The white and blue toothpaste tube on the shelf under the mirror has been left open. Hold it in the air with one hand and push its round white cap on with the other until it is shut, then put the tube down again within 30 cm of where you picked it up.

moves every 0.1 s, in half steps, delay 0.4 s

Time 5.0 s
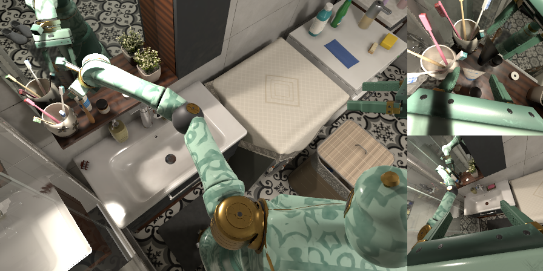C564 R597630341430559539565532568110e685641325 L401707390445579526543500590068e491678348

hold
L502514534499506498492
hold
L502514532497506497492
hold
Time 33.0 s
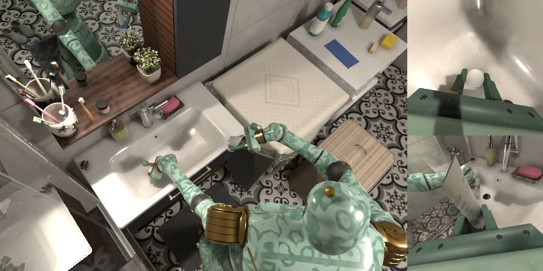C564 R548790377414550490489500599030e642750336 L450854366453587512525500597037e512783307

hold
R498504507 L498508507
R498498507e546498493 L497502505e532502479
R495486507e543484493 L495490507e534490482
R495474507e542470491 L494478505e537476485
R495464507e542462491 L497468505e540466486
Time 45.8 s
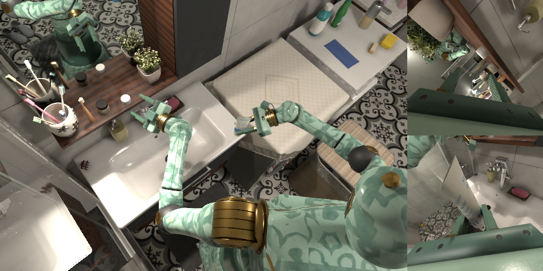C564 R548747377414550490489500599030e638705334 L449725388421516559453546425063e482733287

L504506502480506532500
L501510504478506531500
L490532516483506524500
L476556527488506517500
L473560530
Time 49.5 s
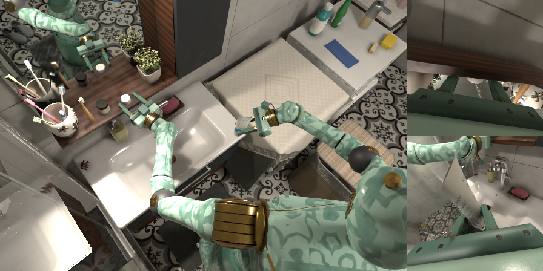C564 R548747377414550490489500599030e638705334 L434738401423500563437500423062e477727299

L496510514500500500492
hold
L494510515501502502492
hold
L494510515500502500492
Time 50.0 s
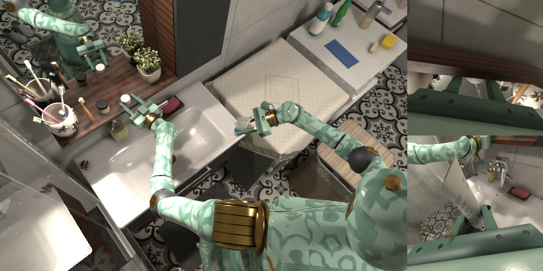C564 R549747376414550490489499599030e637705334 L434738401422500563437500422040e477727299

hold
L494510515500502500492
hold
hold
L499492508
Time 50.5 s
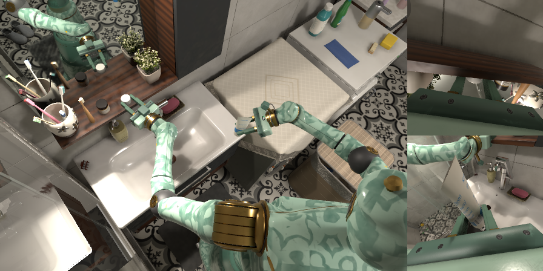C564 R549747377414550490489499599030e637705334 L434738401423500563437500423037e477727299

L508474501
L528466480
L547470459
L561478448506500495500
L564490448514502489500
L551506464520506481500
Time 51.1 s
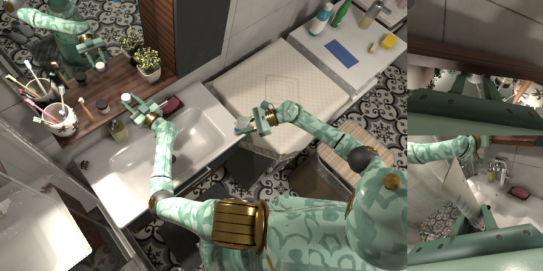C564 R548747378414550490489500599030e637705334 L436734401423501564436500423037e475727295

R493506511 L534518485524508475500
L527524501527510473500
L527528504527510473500
L528526503525510474500
R497508513 L528524500525510474500
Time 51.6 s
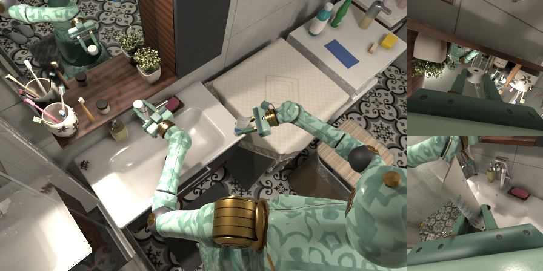C564 R549747376414550490488499599030e638705334 L452730388426502567434515426037e477731282

L527522496525510474500
L528522493525512474500
L528522493525512474500
L527524496526510471500
L529524497523510471500
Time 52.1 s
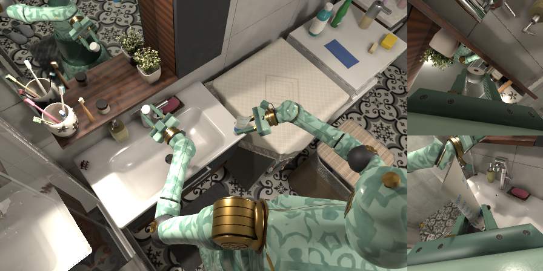C564 R549747378414550490489500599030e637705334 L459735388432502574436547440037e479733277

L528526500522510469500
L528526500520510471500
L527526498519510469500
L529524497519512469500
L530524496520512468500
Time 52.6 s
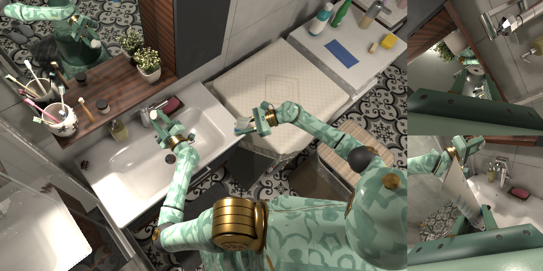C564 R548747377414550490489500599030e637705334 L468739385441501581448576461037e482734272

L529524494520510468500
L529524494517510468500
L529524494517510468500
L529524497520512468500
L529524497519512469500
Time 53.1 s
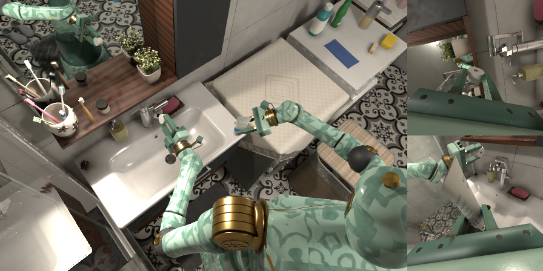C564 R548747377414550490489500599030e637705334 L476744383449502586470593481037e483734268

L529524497517510468500
L529524494516510466500
L529526494513510466500
L529526494512510464500
L529524494512512464500
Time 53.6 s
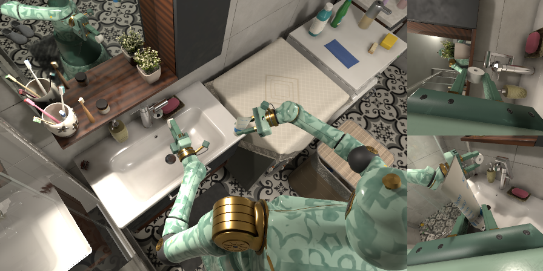C564 R548747377414550490489500599030e637705334 L483748381457501590495600497037e485735265

L530524496511512466500
L529524494511512466500
L529526494511510463500
L529526494511510463500
L530524496511510466500
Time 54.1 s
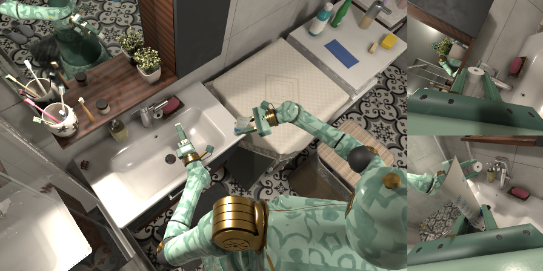C564 R548747377414550490489500599030e637705334 L491753378466501594527596508037e484734263

L530524496511512466500
L529524494511512463500
L529524494508510462500
L531526493507510464500
L531526493505510462500
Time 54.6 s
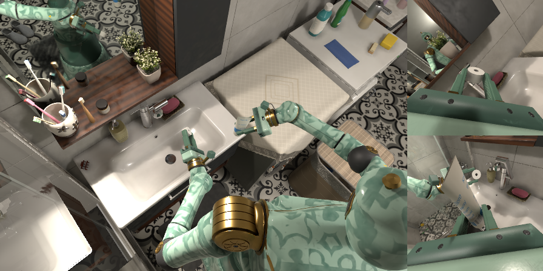C564 R548747377414550490489500599030e637705334 L500758376476501597559579513037e483733262

L531524493504512463500
L531524493502512462500
L531526493502512462500
L529526494502510462500
L531524493504510463500
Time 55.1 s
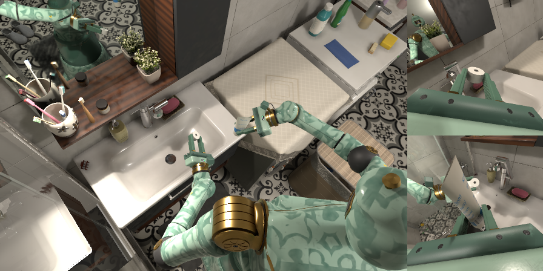C564 R548747377414550490489500599030e637705334 L507762374485501599581557512037e482733263

L531524493504510463500
L531524493502512462500
L535522495502512465500
R494508512 L557520503501508473500
L579514515502506480500
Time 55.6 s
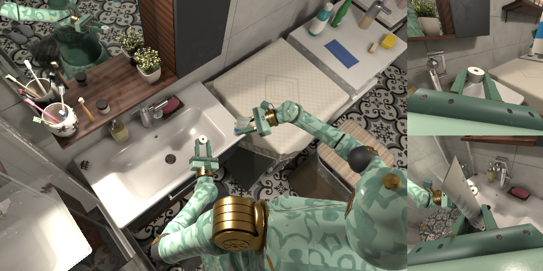C564 R548747377414550490489500599030e637705334 L515767371495502600596526505037e480732266

L593508522
L594500527499502496500
L582496528
L571492527
L557492523
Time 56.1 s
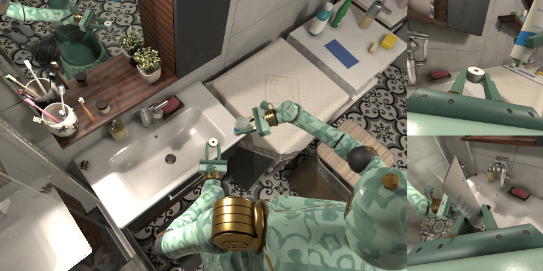C564 R548747377414550490489500599030e637705334 L532770373502499600600501498037e488737270

L544494519
L523500509
L507504505
hold
hold
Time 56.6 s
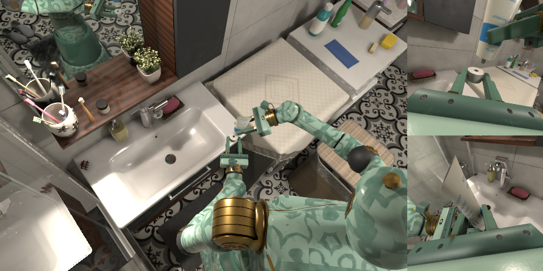C564 R548747377414550490489500599030e637705334 L549767378502500600600501498037e502742274

hold
hold
hold
hold
L498506501
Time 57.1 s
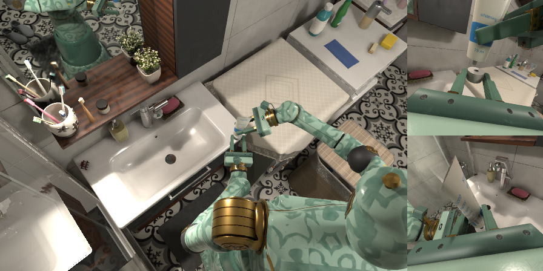C564 R549747377414550490489500599030e637705334 L551767379502500600600501498037e502742274

L499506498
hold
hold
L498506501
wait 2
L494502502504500502500
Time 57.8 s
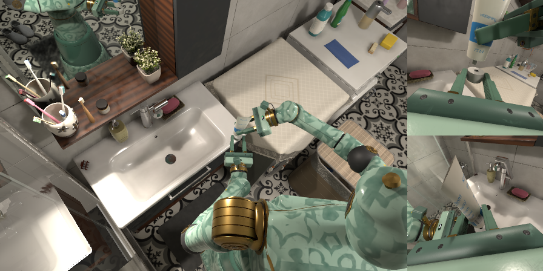C564 R548747377414550490489500599030e637705334 L551767378502500600600501498037e502742274

L490500503508500504500
L487498503508500504500
L488498504508500504500
L493498504
L497500503
L498502501
hold
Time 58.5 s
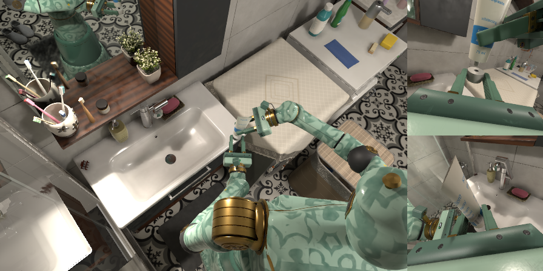C564 R548747377414550490489500599030e637705334 L549765378502495600600504498037e501742275

hold
hold
hold
hold
L498504504
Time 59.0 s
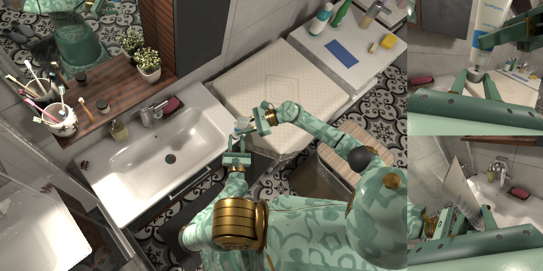C564 R548747377414550490489500599030e637705334 L549765378502494600600504498037e500742274

L498502504
L498502504
L500502503
L498500501
L498500501
L498500501
L500498503
L500498503
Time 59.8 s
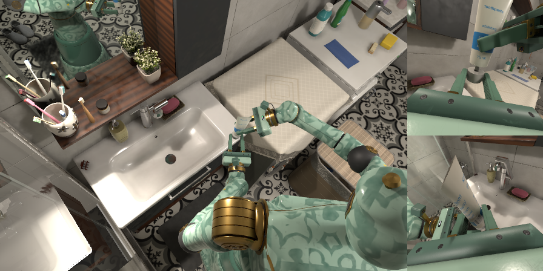C564 R548747377414550490489500599030e637705334 L549763378502494600600504498037e500742274

L500498503
L498496501
L497494503
L497496503
L498494501
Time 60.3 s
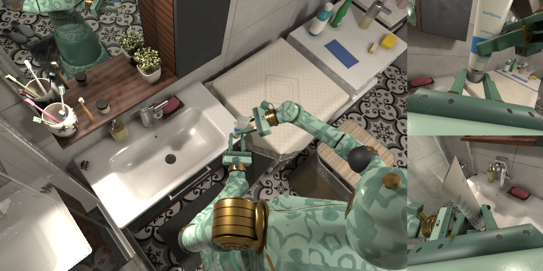C564 R548747377414550490489500599030e637705334 L549762378502494600600504498037e500742274

hold
L500502503
L498510504
L498514504
L498516504
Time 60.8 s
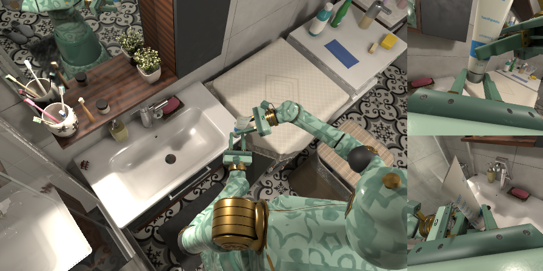C564 R548747377414550490488500599030e637705334 L549759378502495600600504498037e500742272

hold
hold
hold
R495502509497500500530 L497506503
L497504503
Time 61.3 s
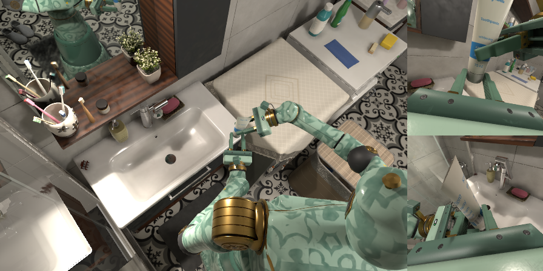C564 R548748377414550491489499599030e637705333 L549760378503493600600504498037e500742273

L497502503
R499508511 L496504501
R510500512 L479506499
R524492514 L455506498500498500500
R540480514 L432506496500494500500
R550474514 L416502499499490498500
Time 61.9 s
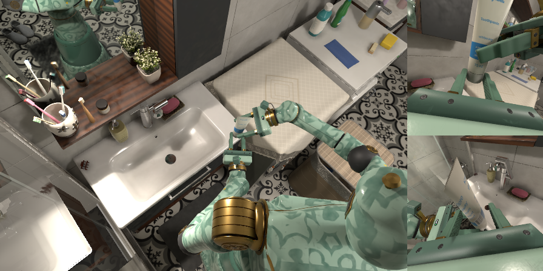C564 R549747377414550490489500599060e637704334 L549760378502494600600504498037e500742273

R557470513 L404492506499484498500
R554472513 L395482514499478498500
R544476513498498501500 L389476519499474498500
R530484512 L387472523499472498500
R515496509 L388470524499472498500
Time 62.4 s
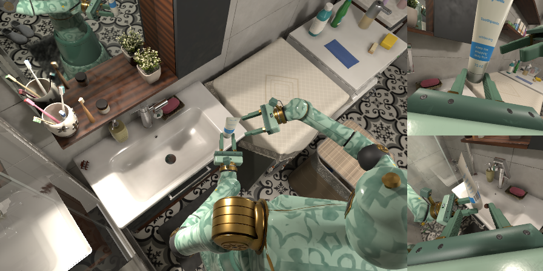C564 R558741378414551491489500599060e650702335 L534759377497494600600503503037e490738270

R502502509 L388470524499470498500
L388472521499470498500
L388470521499470498500
L390470523496472498500
L390470523496472498500
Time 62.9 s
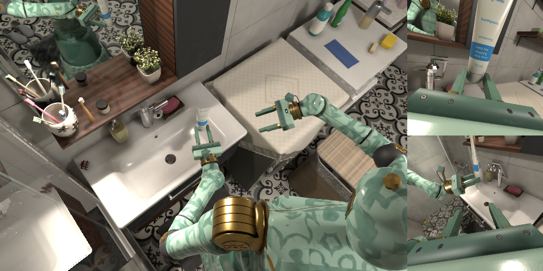C564 R568736379414550490488500599060e657700334 L506749382474495596596502526037e485735268

L390472523499472498500
L391474524499472498500
L393476528497472500500
L396484531496472498500
L405496536496476498500
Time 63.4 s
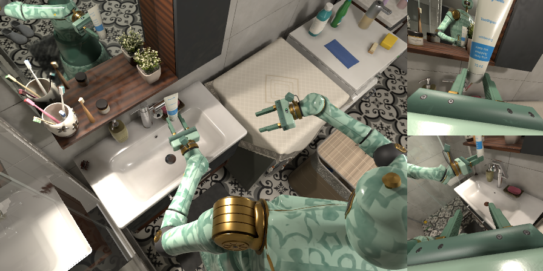C564 R568736379414550490488500599060e657700335 L477739387450497586586501551037e481734273

L415506541499482498500
L421516546500484500500
L427524547497486500500
L443526541497490500500
L460526533498492501500
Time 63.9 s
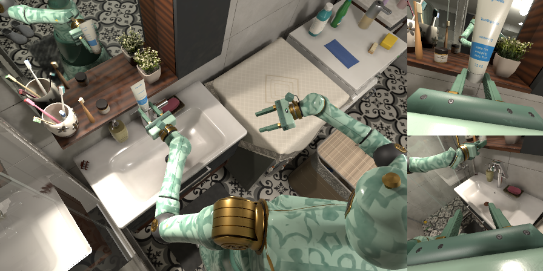C564 R568736379414550490488500599060e657700335 L448732394429499571571500571037e479732285

L479528522500496500500
L493528514
L499520508
L498514507
hold
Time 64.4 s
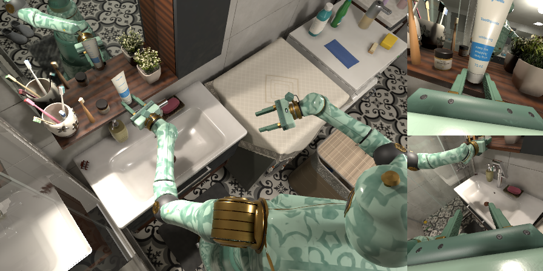C564 R568736379414550490488500599060e657700334 L434737401423500563563500577037e480730297

hold
L495508507500500500500
hold
hold
hold
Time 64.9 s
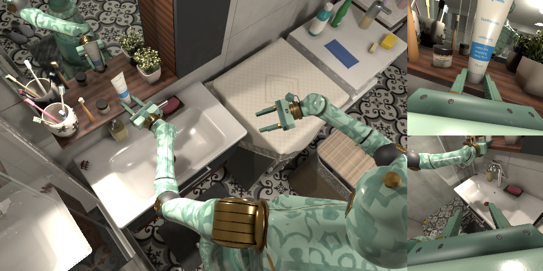C564 R568736379414550490488500599060e657700334 L434738401423499564564500577037e481730297

hold
L499508508500500500525
hold
hold
hold
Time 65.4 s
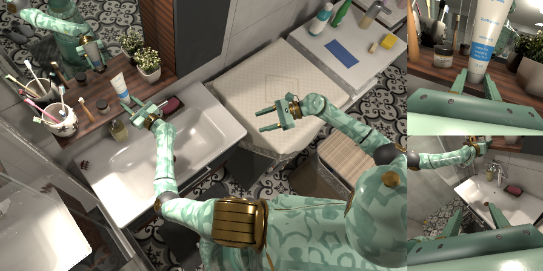C564 R568736379414550490488500599060e657700334 L434738401423499564564499577037e481730297

L499510506
L512510496497502500500
L526506484
L538500474500500500500
L545492466
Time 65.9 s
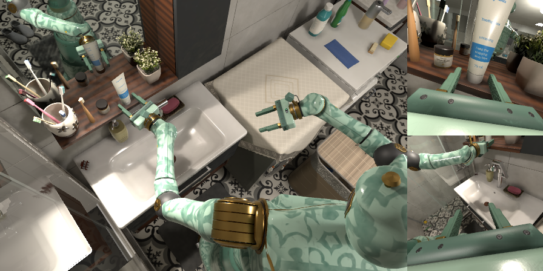C564 R568736379414550490488500599060e657700334 L434738400423499563563499577062e481731297

L551478458
L554468456
L553462457
L546466462
L534474472
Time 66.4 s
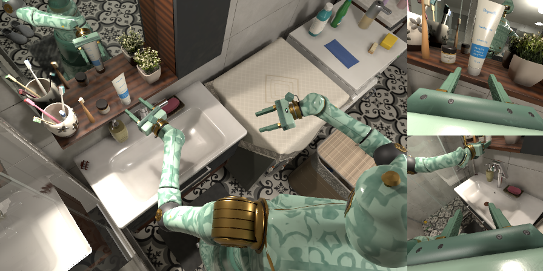C564 R568736379414550490488500599060e657700334 L446735392423500564564500577062e483734286

L521486485
L509496498
hold
L499508508
hold
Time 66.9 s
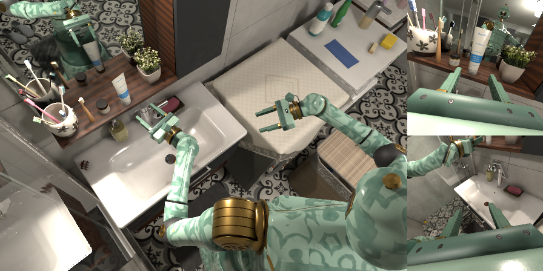C564 R568736379414550490488500599060e657700335 L457726381423500564564499577062e486737277

hold
hold
L499506506
L499508508
L499508508
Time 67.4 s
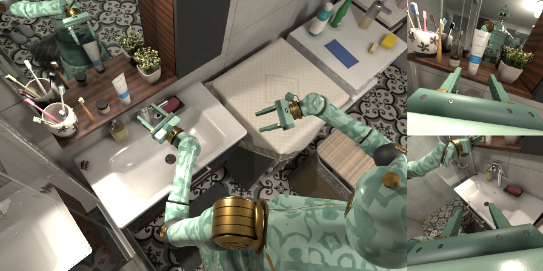C564 R568736379414550490488500599060e657700335 L458726382423500564564500577062e487737277

hold
hold
hold
hold
hold
hold
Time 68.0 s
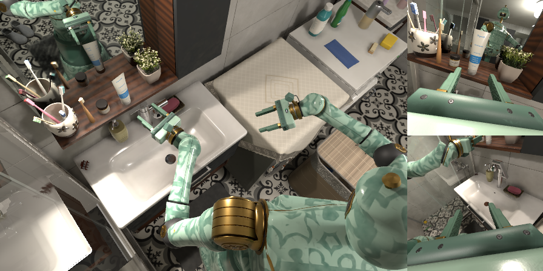C564 R568736379414550490488500599060e657700335 L458726382423500564564500577062e487737278

hold
hold
hold
hold
hold
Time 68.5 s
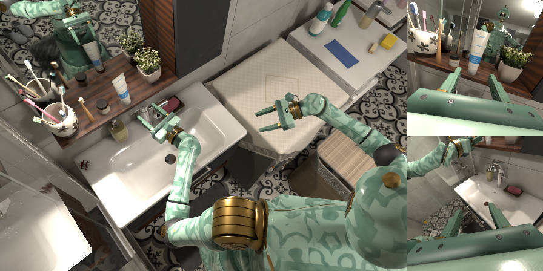C564 R568736379414550490488500599060e657700335 L458726382423500564564500577062e487737278

done
